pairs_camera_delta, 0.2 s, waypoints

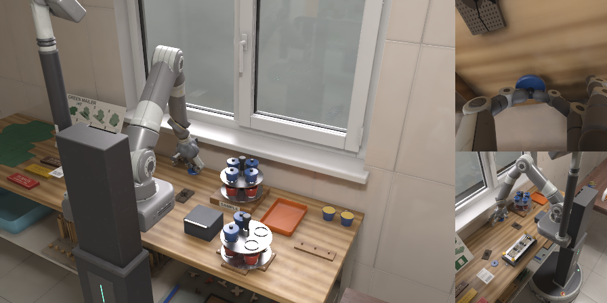R -161 84 2042, 18 76 63, -72 -33 61, 7, tips 0 -17 157, 30 109 169, 0 13 159, -30 108 169. Base. Camera 1098, 0 -88 -48

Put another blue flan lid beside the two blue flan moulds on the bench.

position x=-24 y=-36 z=-31 rotation rx=-0.6 ry=+0.0 rz=+0.7 grip=-7 thumb thumb_x=+0 thumb_y=+5 thumb_z=-3 index index_x=+0 index_y=-8 index_z=+5 middle middle_x=+0 middle_y=-9 middle_z=-5 ring ring_x=+0 ring_y=-8 ring_z=+5 | base forward=+0 left=+0 turn_left=+0.0
